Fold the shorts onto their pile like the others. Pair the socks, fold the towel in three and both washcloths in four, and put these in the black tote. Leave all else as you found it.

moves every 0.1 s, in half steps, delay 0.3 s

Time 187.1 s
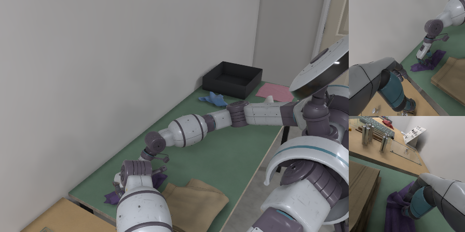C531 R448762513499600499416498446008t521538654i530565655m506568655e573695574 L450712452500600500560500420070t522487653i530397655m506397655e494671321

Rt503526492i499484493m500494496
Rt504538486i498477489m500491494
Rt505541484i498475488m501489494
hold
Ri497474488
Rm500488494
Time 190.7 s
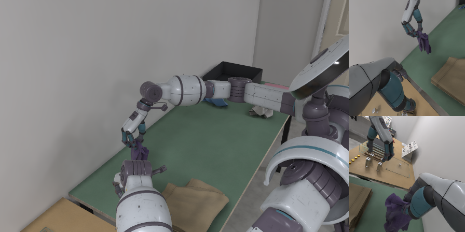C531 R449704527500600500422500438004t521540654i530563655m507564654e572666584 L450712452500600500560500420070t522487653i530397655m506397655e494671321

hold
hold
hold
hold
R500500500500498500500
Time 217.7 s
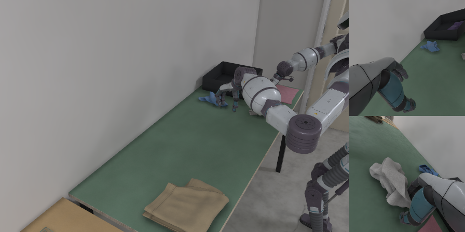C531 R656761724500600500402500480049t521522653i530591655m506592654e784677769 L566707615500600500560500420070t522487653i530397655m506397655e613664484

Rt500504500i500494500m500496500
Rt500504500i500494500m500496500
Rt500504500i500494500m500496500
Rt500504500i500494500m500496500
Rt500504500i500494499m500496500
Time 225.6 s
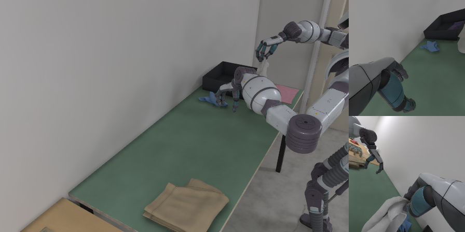C531 R630673702460591492411459481000t519548653i531564655m505561653e767664775 L566707615500600499560500420070t522487653i530397655m506397655e613664484

R473438477498500516500
R472440475498500516500
R470438476498500516500
R471440478495500515500
R470438476495500515500
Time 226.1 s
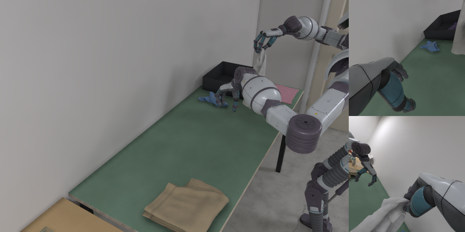C531 R623657696449585489416448483000t519548653i531564655m505561653e757663776 L566707615500600499560500420070t522487653i530397655m506397655e613664484

R470438476496500517500
R470440476498500516500e450494497
R473446477497500514500
R476452478497500514500
R481464481498500511500
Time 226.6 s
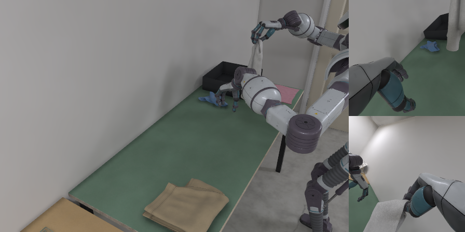C531 R615641690438578487424437484000t519548653i531564655m505561653e744663775 L566707615500600499560500420070t522487653i530397655m506397655e613664484

R485472488498500508500
hold
R499494498
hold
hold
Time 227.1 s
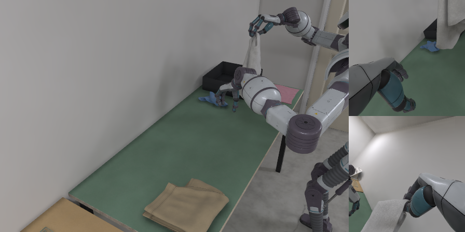C531 R609630685431571486430430485000t519548652i531564655m505561653e734662774 L566707615500600500560500420070t522487653i530397655m506397655e613664484

hold
E499496
E499478
E499451
E500429
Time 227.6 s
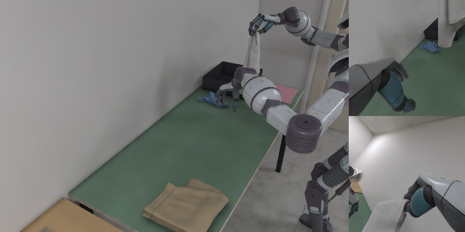C531 R609629685431571485431429486000t519548652i531564655m505561653e734662774 L566707615500600500560500420070t522487653i530397655m506397655e613664484

E500426
E500446
hold
hold
hold
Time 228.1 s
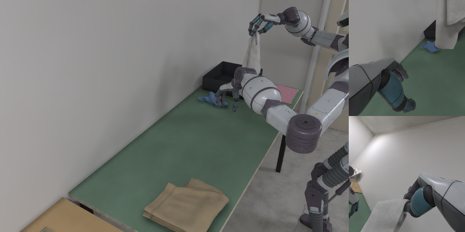C531 R609629685431571485431429486000t519548652i531564655m505561653e734662774 L566707615500600500560500420070t522487653i530397655m506397655e613664484

hold
hold
hold
hold
hold
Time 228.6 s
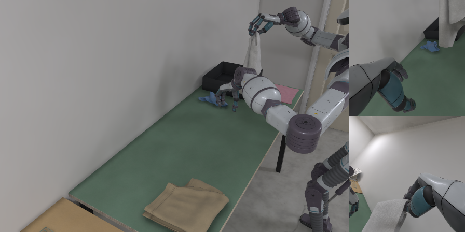C531 R609629685431571485431429486000t519548652i531564655m505561653e734662774 L566707615500600500560500420070t522487653i530397655m506397655e613664484

hold
hold
hold
hold
hold
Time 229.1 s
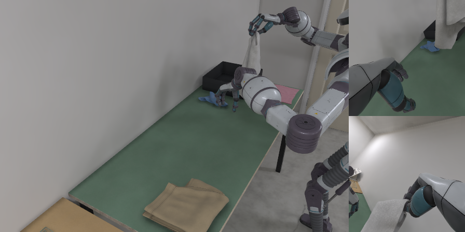C531 R609629685431571485431429486000t519548652i531564655m505561653e734662774 L566707615500600500560500420070t522487653i530397655m506397655e613664484

hold
hold
hold
hold
hold
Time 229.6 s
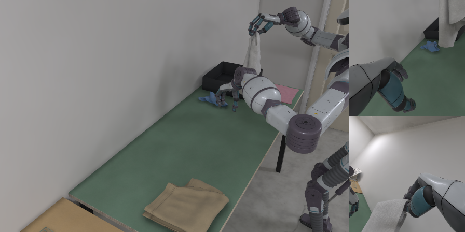C531 R609629685431571485431429486000t519548652i531564655m505561653e734662774 L566707615500600500560500420070t522487653i530397655m506397655e613664484

hold
hold
hold
hold
hold
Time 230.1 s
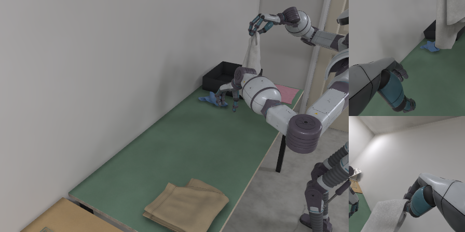C531 R609629685431571485431429486000t519548652i531564655m505561653e734662774 L566707615500600500560500420070t522487653i530397655m506397655e613664484

hold
hold
hold
hold
hold
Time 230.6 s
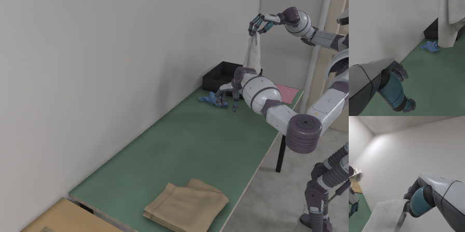C531 R609629685431571485431429486000t519548652i531564655m505561653e734662774 L566707615500600500560500420070t522487653i530397655m506397655e613664484

hold
hold
hold
hold
hold
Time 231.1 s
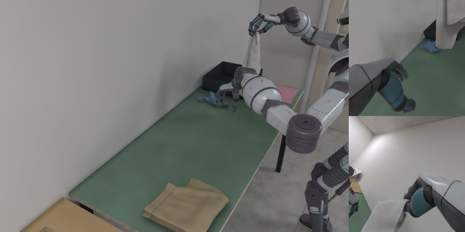C531 R609629685431571485431429486000t519548652i531564655m505561653e734662774 L566707615500600500560500420070t522487653i530397655m506397655e613664484

hold
hold
hold
hold
hold
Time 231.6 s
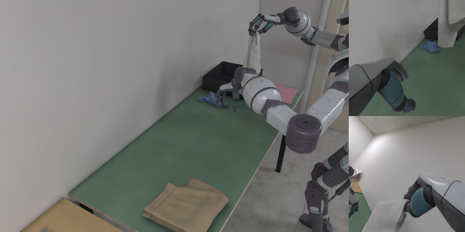C531 R609629685431571485431429486000t519548652i531564655m505561653e734662774 L566707615500600500560500420070t522487653i530397655m506397655e613664484

hold
hold
hold
hold
hold
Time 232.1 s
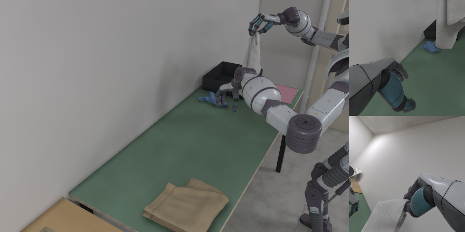C531 R609629685431571485431429486000t519548652i531564655m505561653e734662774 L566707615500600500560500420070t522487653i530397655m506397655e613664484

hold
hold
hold
hold
hold
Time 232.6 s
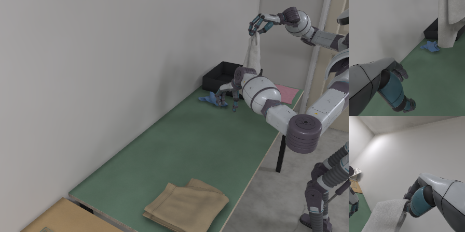C531 R609629685431571485431429486000t519548652i531564655m505561653e734662774 L566707615500600500560500420070t522487653i530397655m506397655e613664484

hold
hold
hold
hold
hold
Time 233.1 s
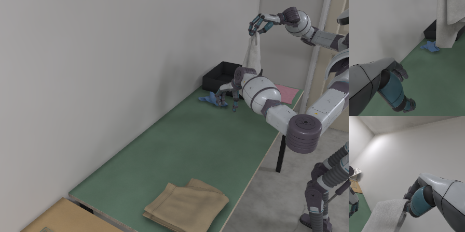C531 R609629685431571485431429486000t519548652i531564655m505561653e734662774 L566707615500600500560500420070t522487653i530397655m506397655e613664484

hold
hold
hold
L503498505504502502500t500498500i500501500m500502500
L507494510509506503500t500495500i500505500m500505500
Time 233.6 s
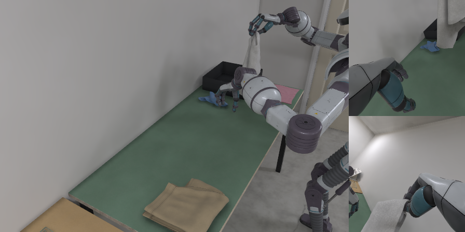C531 R609629685431571485431429486000t519548652i531564655m505561653e734662774 L566707615500600500560500420070t522487653i530397655m506397655e613664484

L513490516513512506500
L515486519519514507500i500502500m500501500
L518486527523516509500t500488499i500507499m500504499
L519486528525518510500t500501500i500501500m500501500
L520484530527520509500t500494499i500505499m500503499
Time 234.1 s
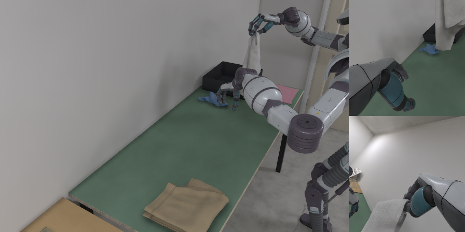C531 R609629685431571485431429486000t519548652i531564655m505561653e734662774 L567706617498600505557505418063t522484653i530401655m506401655e614662483

L519484528527520509500t500505500i500497500m500499500
L517486530527520509500
L520488530527520509500
L518486531527520509500
L517486530527520511500
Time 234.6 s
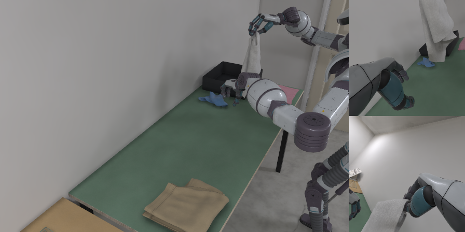C531 R609629685431571485431429486000t519548652i531564655m505561653e734662774 L571702625492596526542526413054t522478653i530405654m506403654e618658479

L517486530527520511500
L519488528527518509500
L519488528524518508500
L515488526522516507500
L511490521518514505500
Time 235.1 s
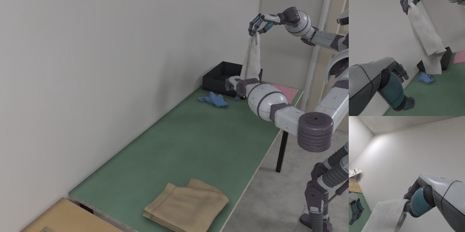C531 R609629685431571485431429486000t519548652i531564655m505561653e734662774 L576698634490587548523549416060t522482653i530402654m506402654e619657477

L508494516514510503500
hold
hold
L501498502501500502500
hold
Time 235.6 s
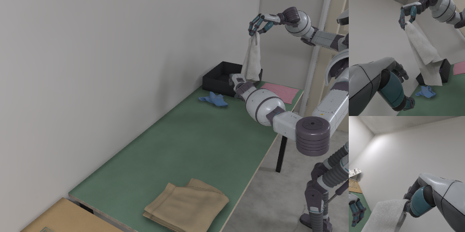C531 R609629685431571485431429486000t519548652i531564655m505561653e734662774 L579695640493577563510563423060t522482653i530402654m506402654e619663478

hold
hold
L501498502498500494500t500499500i500501500
L502496503500500488500t500496500i500504500m500504500
L503494508500498481500t500495500i500502500m500501500
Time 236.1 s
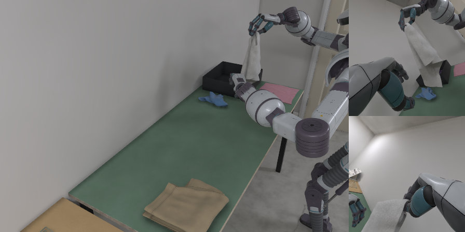C531 R609629685431571485431429486000t519548652i531564655m505561653e734662774 L580695641492576564509564424060t522482653i530402654m506402654e619664479

L505496508501498476500t500487499i500508500m500504500
L506492513502496470500t500499500i500501500m500501500
L509494513501496468500t500495500i500504500m500503500
L507492514500496467500t500505500i500498500m500500501e487504513
L509492513501498466500t500504500e489504512
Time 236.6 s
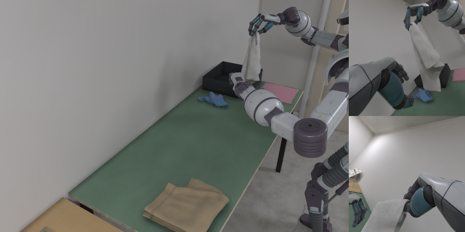C531 R609629685431571485431429486000t519548652i531564655m505561653e734662774 L581693642503577564519562424047t522474653i530407654m506405654e618665480

L507492514501498466500e489508512
L509494513501496466500
L509492513501496466500
L509492513501496466500
L509492513500498467500
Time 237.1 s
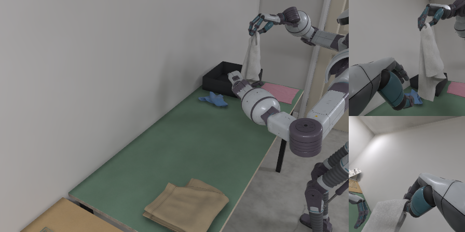C531 R609629685431571485431429486000t519548652i531564655m505561653e734662774 L584691646523572565539554425052t521478653i530406654m506405655e615667483

L509494513500498467500
L508496512501496466500
L507496514501496466500
L509494513501496466500
L509492513500498467500
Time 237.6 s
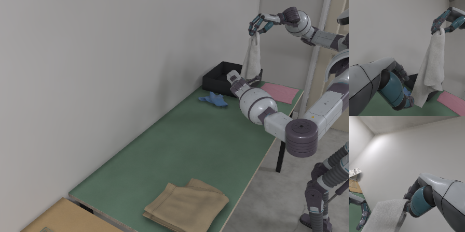C531 R609629685431571485431429486000t519548652i531564655m505561653e734662774 L587689649542562566555540427052t521478653i530406654m506405655e613670486

L510494512500496467500
L510496515501496466500
L510496515501496466500
L509496513501498466500
L509494511501498468500
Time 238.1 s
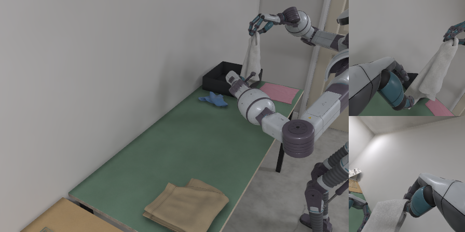C531 R609629685431571485431429486000t519548652i531564655m505561653e734662774 L590687653556547568567522429052t521478653i530406654m506405655e611672488

L509498511500498471500
L507496507500498478500
L504498507499498484500
L502498503
hold
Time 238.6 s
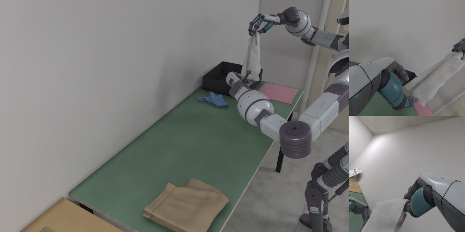C531 R609629685431571485431429486000t519548652i531564655m505561653e734662774 L592686656565529570572504431052t521478653i530406654m506405655e610675491

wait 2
R500496500 L492508496t500503500i500497500m500498499
R500492500 L482516490t500506500i500494500m500494499
R500486500 L468526485502500499500e505510497
R499482498 L462530482e506514498
R499478498 L459538484
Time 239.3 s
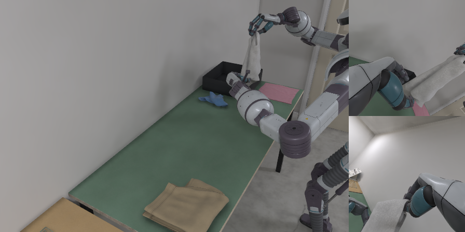C531 R609629685431571485431429486000t519548652i531564655m505561653e734662774 L592686656566526570573500431053t521479653i530406654m506405655e610675491

R500476500 L460540486
R500478500 L464544493
R500476500 L470542498
R502474499 L476540506502504496500
R500476500499500503500 L481540510506506494500
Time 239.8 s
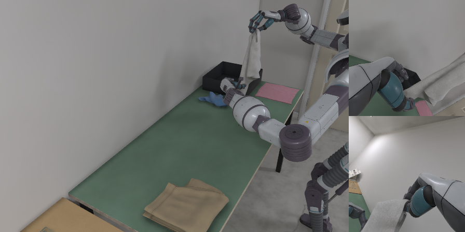C531 R609625685431571485431429486000t519548652i531564655m505561653e732660774 L583694652566526570573500431063t521484653i530400654m506399654e611680491

R500478500 L485540517508510490500
R500476500501500504500e501488502 L490538521510512489500
R501474502499500506500 L494538528511512488500
R501476502 L499536532511512488500
R501482502498500504500 L504534536511512488500e508578559
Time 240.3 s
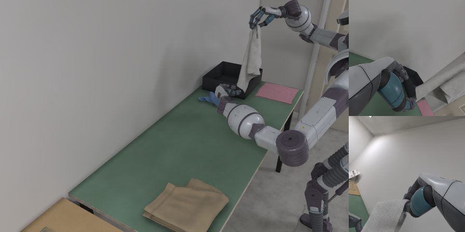C531 R609619685430570485431429486000t519548652i531564655m505561653e730657774 L578704654570521568570499429064t521484653i530400654m506399654e611691497

R500480500 L506528534510510489500e508570557
R500486500499500503500 L508524531507508493500
R502486499 L507512522504506495500
L506508513
L503504505502500499500
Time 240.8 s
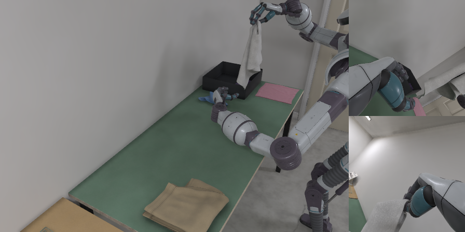C531 R609614685428568485434426487000t519548652i531564655m505561653e729655774 L578712661578507562562499421064t521484653i530400654m506399654e613709511

hold
L499500498500500500500
hold
L500500500
hold
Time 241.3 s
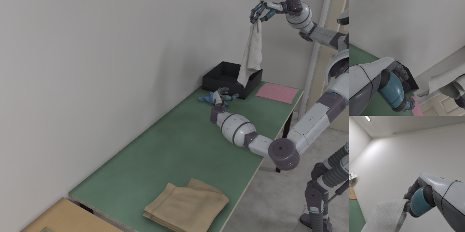C531 R609612685427567485434426486000t519548652i531564655m505561653e729654774 L579714664580503560560500420064t521484653i530400654m506399654e613713516

hold
hold
hold
hold
hold
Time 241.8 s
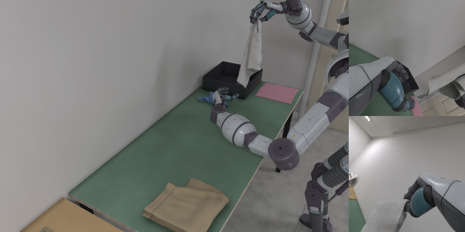C531 R609612685427567485434426486000t519548652i531564655m505561653e729654774 L579714664580504560560500420064t521484653i530400654m506399654e613713516

hold
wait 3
L505500504
L513500508
L522500515
L526498518
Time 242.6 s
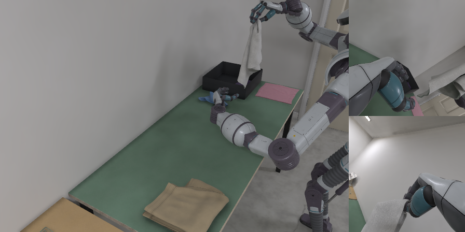C531 R609612685427567485434426486000t519548652i531564655m505561653e729654774 L579714664580504560560500420064t521484653i530400654m506399654e613713516

L531498522
L534498523
L535498525
L536498526e498500504
L536498526
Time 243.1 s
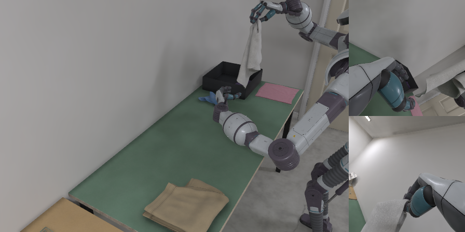C531 R609612685427567485434426486000t519548652i531564655m505561653e729654774 L584714668580504560560500420064t521484653i530400654m506399654e613714516

L536498526500498500500
L535498525500496500500
L536498526500494500500
L535496525500492500500
L535496525500492500500
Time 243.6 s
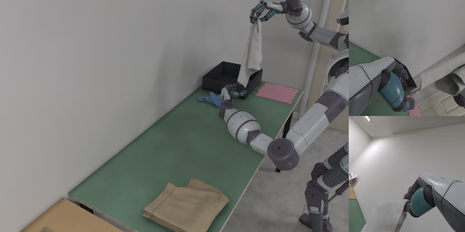C531 R609612685427567485434426486000t519548652i531564655m505561653e729654774 L593713674580504560560500420064t521484653i530400654m506399654e613715518

L533498524500492500500
L529498522500494500500
L522498519500496500500
L516498513500496500500
hold
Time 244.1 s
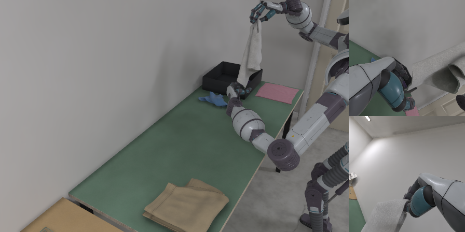C531 R609612685427567485434426486000t519548652i531564655m505561653e729654774 L602713681576504565565500424064t521484653i530400654m506399654e614716518

L503500501
hold
hold
hold
Lt500496500i500502500m500502500
